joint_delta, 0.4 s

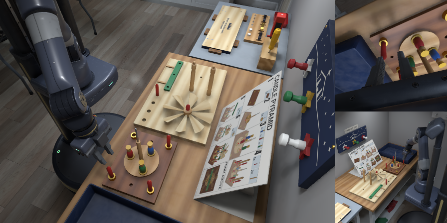R joints 36 32 93 14 44 -50, 460 -247 127, 26 2 -97, -8 100 0, 28. Torso joints 480. Base. Camera 811 -456 774, -33 55 -77, 86 51 0

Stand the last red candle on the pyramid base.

R410396617477472611500 B500500500
